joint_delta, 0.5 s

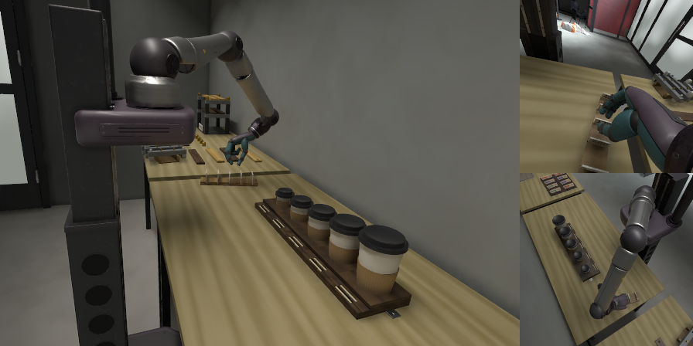R joints -42 78 -14 58 -143 -89 46, 389 306 97, -20 -30 -93, -93 37 9, 15, tips 15 32 125, 24 62 125, 6 61 125, -10 40 66, -21 39 60. Torso joints 875. Base. Camera -17 -851 448, 39 87 -30, 92 -39 7

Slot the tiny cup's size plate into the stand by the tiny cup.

R476551509423510489532499t500500500i500500500m500500499r500500500l500500500 B500500500
